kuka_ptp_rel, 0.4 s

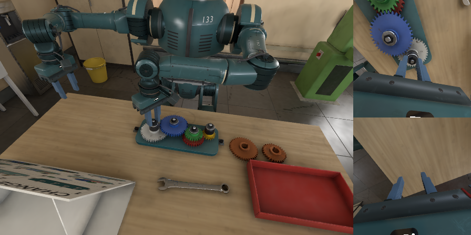R joints 84 85 -75 114 -87 99 -47, 365 -410 120, -1 0 -100, 97 -25 -1, 46. L joints 87 1 -86 85 -93 93 136, 415 -80 78, 0 0 -100, 79 -61 0, 24. Torso joints 358. Base. Camera 822 56 502, -71 -10 -69, -16 99 3

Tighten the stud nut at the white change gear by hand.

L: PTP_REL {A1 -0.01, A2 -0.01, A3 -0.01, A4 0.02, A5 -0.01, A6 -0.04, A7 0.33}
L: GRIP(11.0)
